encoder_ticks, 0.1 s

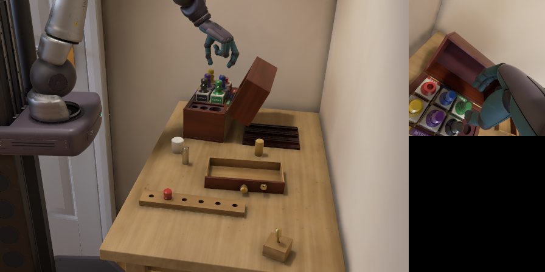R joints -29 20 14 97 -47 50 81, 506 264 228, 1 -1 -100, 97 -23 1, 46, tips 15 16 124, 24 77 125, 6 77 126, -10 40 66, -22 39 60. Torso joints 664. Base. Camera 443 -1122 667, 1 89 -45, 100 0 3
1721,2271,2206,3154,1508,2617,2973,46,15,16,124,24,77,125,6,77,126,-10,40,66,-22,39,60,664,0,0,2048

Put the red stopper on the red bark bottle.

1843,2206,2207,3206,1584,2507,2763,46,15,16,124,24,77,125,7,77,125,-10,40,66,-22,39,59,664,0,0,2048
